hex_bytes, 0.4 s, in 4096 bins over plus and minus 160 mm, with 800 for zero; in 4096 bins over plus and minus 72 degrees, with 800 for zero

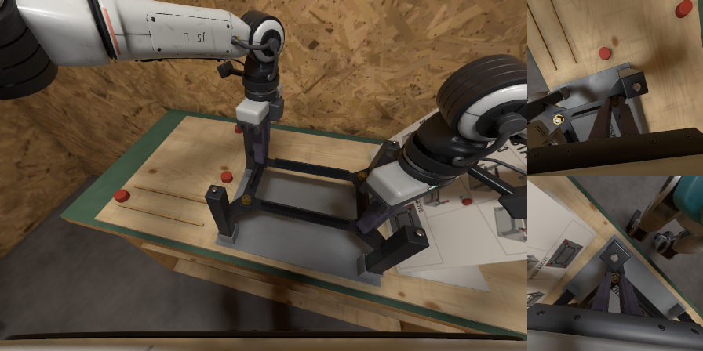R 209 350 171, 0 100 0, -93 0 -38, 16. L -5 351 364, 0 100 0, 40 0 92, 16. Base. Head 0 50. Camera 505, 0 77 64, 100 0 0

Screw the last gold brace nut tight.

7FF800807801805D26EB18058008107FE7FDD6AEB1800800800800800
